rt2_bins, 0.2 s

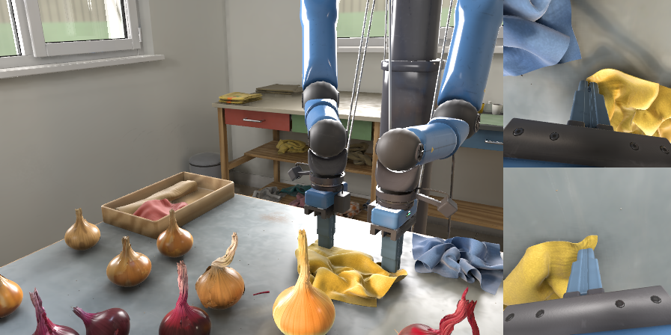R 515 49 13, 0 0 -100, -100 3 0, 0. L 528 193 14, 0 0 -100, 100 -5 0, 2. Base. Camera 1262 435 452, -75 -58 -31, -60 80 -3

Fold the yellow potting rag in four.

0 122 123 129 129 127 129 245 128 128 128 128 128 128 247 128 128 128
